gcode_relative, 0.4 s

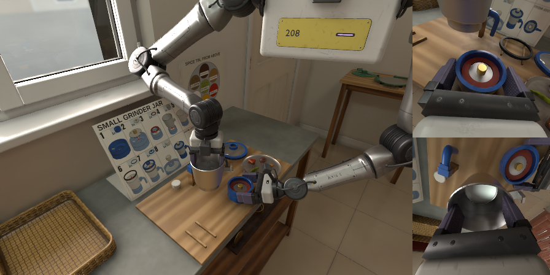R 252 -248 176, -1 0 -100, -30 95 0, 78. L 191 -140 49, 11 -97 -22, -99 -11 0, 90. Base. Camera 792 15 645, -76 -37 -53, -42 91 -3

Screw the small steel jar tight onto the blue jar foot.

T1 G91 G1 X-7.9 Y4.2 Z1.6 A0.5 B-0.5 C3.9 S85.0
T2 G91 G1 X0.0 Y0.0 Z0.0 A0.0 B0.0 C0.0 S84.0
